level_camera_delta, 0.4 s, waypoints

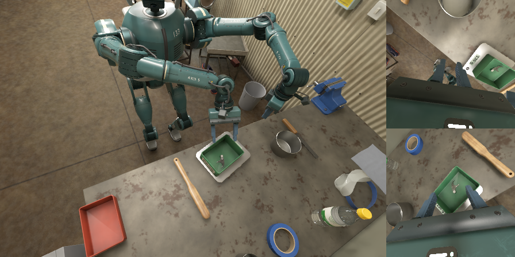R 189 598 315, 18 81 -56, -98 17 -6, 70. L 388 592 445, 0 100 0, -57 0 -82, 25. Camera 765, 10 86 50, 99 -11 0

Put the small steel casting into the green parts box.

R479478514500500500500 L500500500
